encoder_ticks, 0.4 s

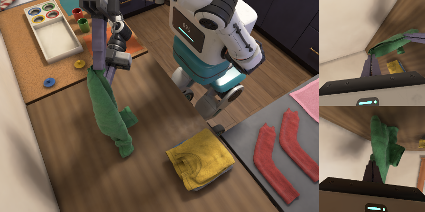R joints 95 33 -90 115 30 -40 70, 559 78 203, 69 68 -26, -70 71 -1, 3. L joints 145 -4 -117 53 -83 110 -1, 541 144 407, 45 62 -64, -37 -52 -77, 4. Torso joints 216. Base. Camera 602 531 808, -27 -44 -86, -85 53 -1
3134,2418,1023,3353,2390,1589,2841,3,3692,2002,721,2656,1106,3304,2038,4,216,0,0,2048

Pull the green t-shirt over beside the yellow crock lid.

3261,2471,971,3405,2514,1572,2752,3,3729,2085,753,2772,1114,3264,2022,0,215,0,0,2048
